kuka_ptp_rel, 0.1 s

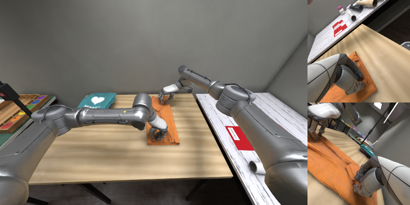R joints 74 31 -62 44 128 -73 -81, 756 -97 38, -2 24 -97, -12 96 24, 13, tips 16 36 134, 25 65 135, 6 65 136, -11 65 131. L joints 64 36 -70 123 69 -72 6, 478 -21 27, 0 24 -97, 0 97 24, 12, tips 16 -37 134, 25 -65 135, 7 -64 135, -11 -65 131. Torso joints 632. Base. Camera 142 -3 560, 76 -2 -65, -3 -100 0

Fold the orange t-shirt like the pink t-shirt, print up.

R: PTP_REL {A1 -0.03, A2 1.17, A3 -0.25, A4 1.53, A5 -0.14, A6 0.38, A7 1.05}
R: GRIP(25.0)
R: SET_thumb({thumb_x -0.1, thumb_y -1.8, thumb_z 0.1})
R: SET_index({index_x 0.0, index_y 1.8, index_z 0.0})
R: SET_middle({middle_x 0.0, middle_y 1.9, middle_z -0.1})
R: SET_ring({ring_x 0.0, ring_y 1.9, ring_z 0.0})
L: PTP_REL {A1 0.10, A2 -0.34, A3 0.31, A4 0.02, A5 -0.14, A6 0.04, A7 0.80}
L: GRIP(24.8)
L: SET_thumb({thumb_x -0.1, thumb_y 1.8, thumb_z 0.0})
L: SET_index({index_x 0.0, index_y -1.8, index_z 0.0})
L: SET_middle({middle_x 0.0, middle_y -2.1, middle_z 0.0})
L: SET_ring({ring_x 0.0, ring_y -1.7, ring_z 0.0})
